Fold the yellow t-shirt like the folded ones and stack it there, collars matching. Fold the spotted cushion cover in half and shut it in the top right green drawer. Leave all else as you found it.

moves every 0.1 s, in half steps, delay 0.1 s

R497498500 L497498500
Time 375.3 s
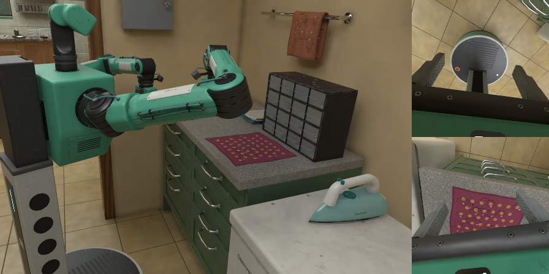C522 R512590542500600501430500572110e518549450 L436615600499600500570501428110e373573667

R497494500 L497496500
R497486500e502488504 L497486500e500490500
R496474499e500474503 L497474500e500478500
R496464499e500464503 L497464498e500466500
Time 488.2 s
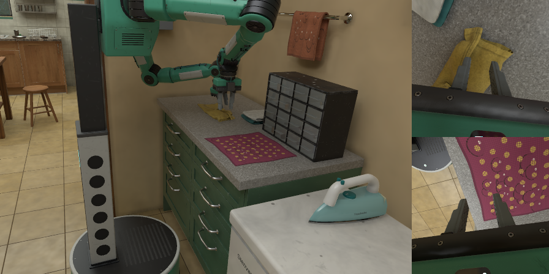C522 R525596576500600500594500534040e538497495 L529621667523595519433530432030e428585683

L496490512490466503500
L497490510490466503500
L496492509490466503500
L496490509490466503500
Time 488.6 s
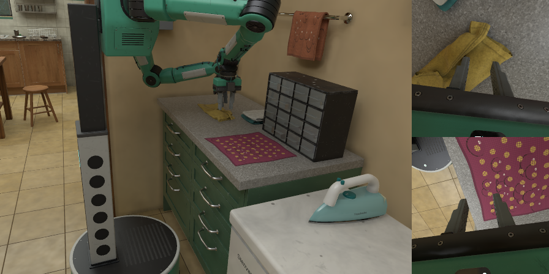C522 R525596576500600500594500534040e538497495 L529619669516597517452522415034e431586678

L497490510490466503504
L497490510493466502500
L499490509493466502500
L499490509490466503500
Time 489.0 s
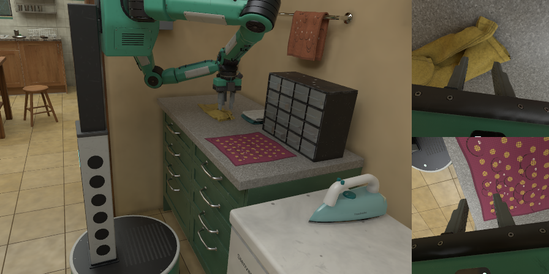C522 R525596576500600500594500534040e538497495 L529617671509599514475516404038e433586673

L497490508490466503503
L496490509490466503500
L496490509490466503500
L497492510490466503500
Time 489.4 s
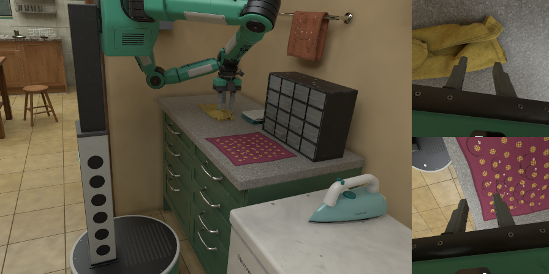C522 R525596576500600500594500534040e538497495 L529615672504600508501508400041e436586669

L499492509490466503500
L499490509490466503500
L498490506492468504503
L498492503496480502500
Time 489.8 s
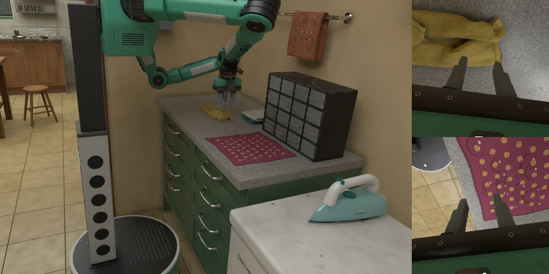C522 R525596576500600500594500534040e538497495 L529614674500600502526501404042e439585665

L498496503
hold
hold
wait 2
L504524501
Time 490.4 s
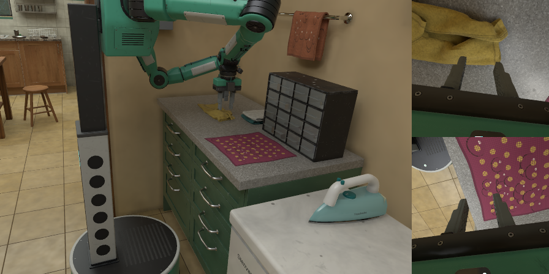C522 R525596576500600500594500534040e538497495 L529613674500600501532501405044e441585664

L510550503498498499500
L513560502
L513560502498498499500
L514560501500498500500
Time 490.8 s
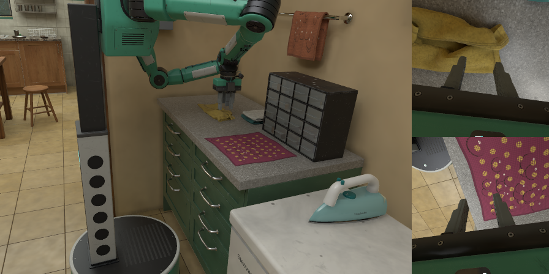C522 R525596576500600500594500534040e538497495 L532622675500600500533500405044e441585663

L513556502500496500500
L506540502
L499526502
L497518500
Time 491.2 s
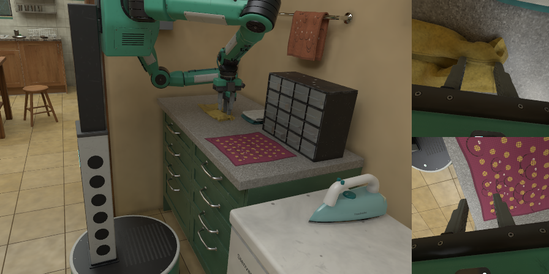C522 R525596576500600500594500534040e538497495 L535634675499600500535500406044e443584663

L497516500
L497510500
hold
hold
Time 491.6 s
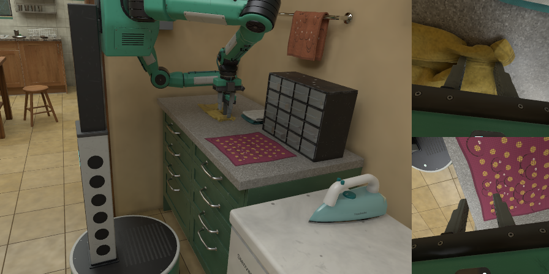C522 R525596576500600500594500534040e538497495 L535638675500600500535500406044e442584663

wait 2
L496500502
L496504502
L497504500
L497504500
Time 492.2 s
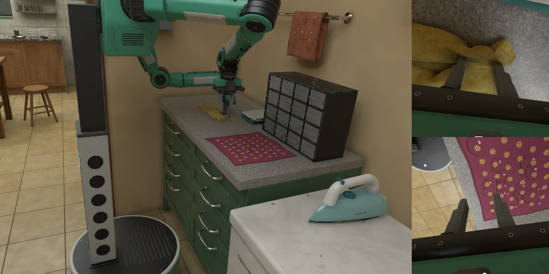C522 R525596576500600500594500534040e538497495 L535638675500600500535500406044e442584663

L497504500
L497506500
L497506500
hold
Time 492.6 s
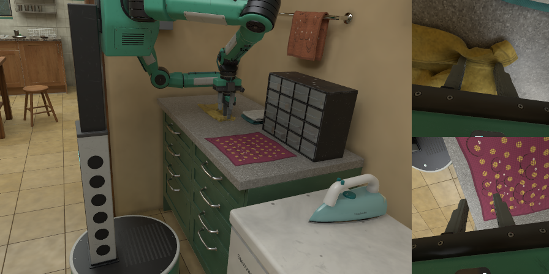C522 R525596576500600500594500534040e538497495 L535640675500600500535500406044e442584663

hold
L499504502
hold
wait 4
L496504502500500500493
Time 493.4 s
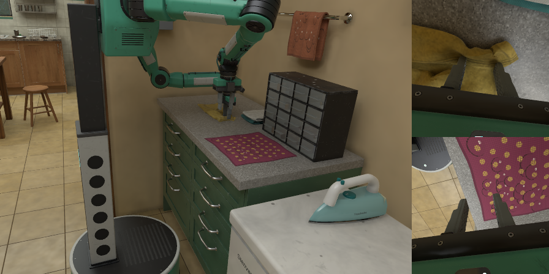C522 R525596576500600500594500534040e538497495 L535640675500600500534500406044e443584663

L495504504
L494504505500500500493
L492504507
L492504507500500500495
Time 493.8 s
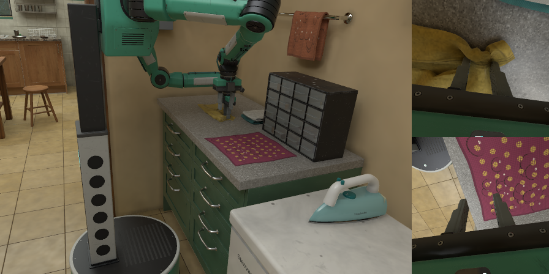C522 R525596576500600500594500534040e538497495 L535640675500600499534499406032e442584663

L492504507
L492504507502500501494
L492504507
L494504505502500501494
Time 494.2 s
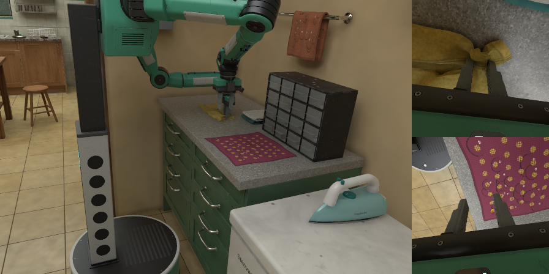C522 R525596576500600500594500534040e538497495 L534640676500600499534499406021e442584663

L494504505
L492504507500500500494
L494504508
L495504506500500500496
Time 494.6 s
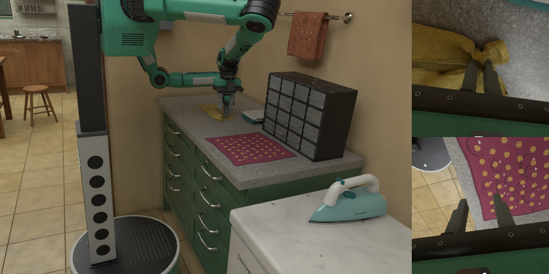C522 R525596576500600500594500534040e538497495 L534640677501600500534499406011e441584664

L492504507
L492504507
L492504507
hold
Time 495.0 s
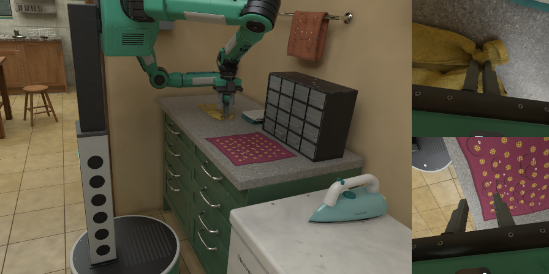C522 R525596576500600500594500534040e538497495 L534640678501600499534499406008e441585664

hold
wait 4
L496484505497500500500
L495470506493500500500
L496464509490500497500
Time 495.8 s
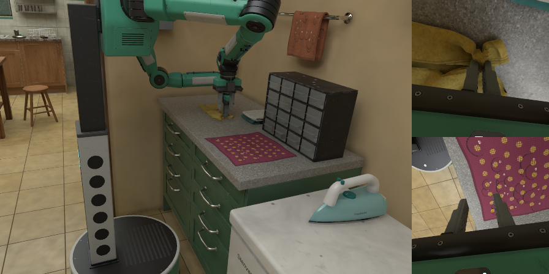C522 R525596576500600500594500534040e538497495 L533639678500600499534498406008e440585664

L495462511490500497500
L492460514491500496500
L491460519489500495500
L490464520488500496500
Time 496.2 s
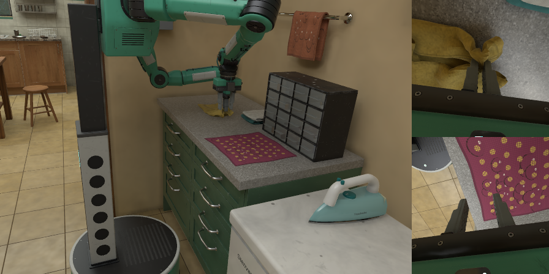C522 R525596576500600500594500534040e538497495 L533631681503600491534491407008e440585666

L491466523488500496500
L488468526491500496500
L486470529491500496500
L483470530488500496500
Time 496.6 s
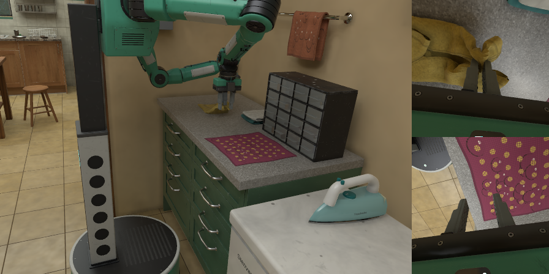C522 R525596576500600500594500534040e538497495 L531624685506598483534482408008e439585669

L484474533488500496500
L484478535489500495500
L483480537489500495500
L482482539490500497500
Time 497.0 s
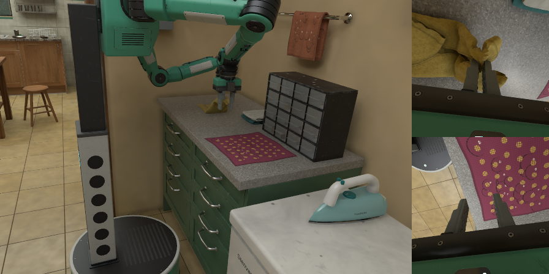C522 R525596576500600500594500534040e538497495 L528618692509596475533473410008e438584673

L481484540490500497500
L481488540488500496500
L482492539489500495500
L481494540489500495500
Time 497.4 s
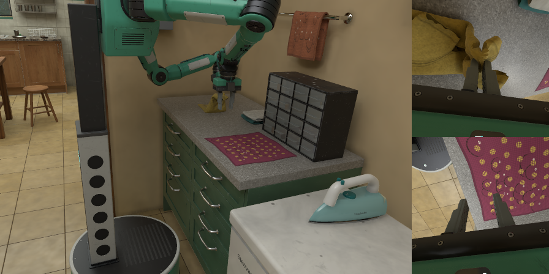C522 R525596576500600500594500534040e538497495 L525615701511594467532465412007e437584678

L481496540489500495500
L483498540490500497500
L483502537490500497500
L489502522
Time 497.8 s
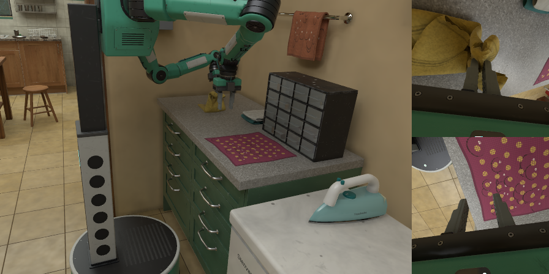C522 R525596576500600500594500534040e538497495 L521615710514590459531457415007e435583683

L494500508
hold
hold
hold
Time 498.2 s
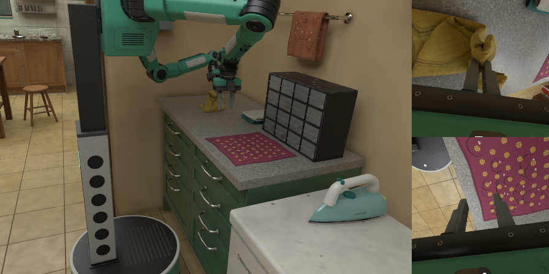C522 R525596576500600500594500534040e538497495 L520615713515589457531454417007e435582685

hold
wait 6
L498498499498500499500
L497502500492500494500
L498504503486500492500
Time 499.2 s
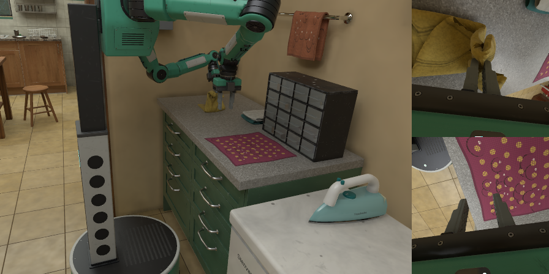C522 R525596576500600500594500534040e538497495 L520615712516588456530453417007e435582685

L492508514485500494500
L488512526486500495500
L486518529489500495500
L487518525489500495500
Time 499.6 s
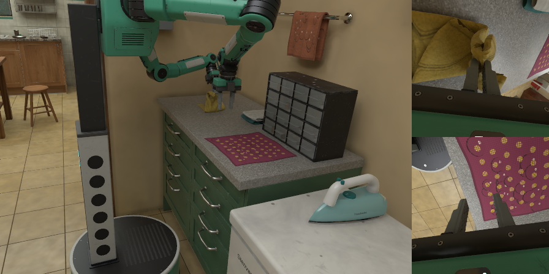C522 R525596576500600500594500534040e538497495 L519618716519583447528444422007e435581687

L488520523489498495500
L489522522491498496500
L491524519491500496500
L494524515488500496500
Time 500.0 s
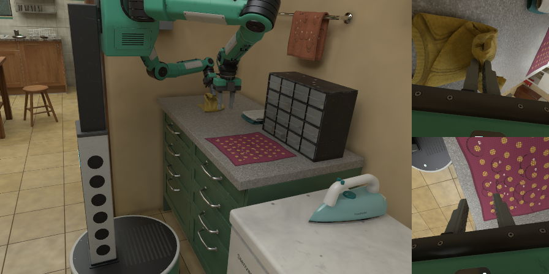C522 R525596576500600500594500534040e538497495 L517623721523577441527437427007e435580691

L493528512488500496500
L495528511489500495500
L495528506489500495500
L496526502491500496500
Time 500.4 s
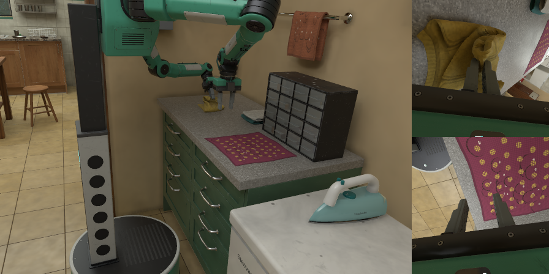C522 R525596576500600500594500534040e538497495 L516629724525571434524430433007e436577695

L497516500494500498500
hold
hold
hold
hold
